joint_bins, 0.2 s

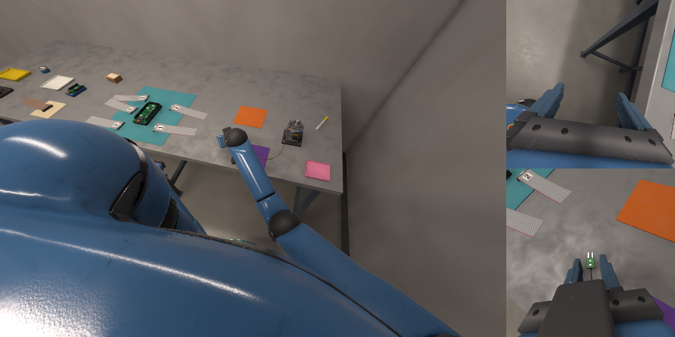R joints -54 39 71 -3 -65 4, 516 365 870, 46 54 -70, 76 -65 0, 34. L joints 65 -9 138 0 -99 -136, 232 542 824, 21 45 -87, 90 25 35, 94. Torso joints 547. Camera 92 29 1458, 48 22 -85, 43 -90 0

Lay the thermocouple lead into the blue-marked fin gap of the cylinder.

129 130 122 131 136 124 92 128 128 128 128 128 128 255 128
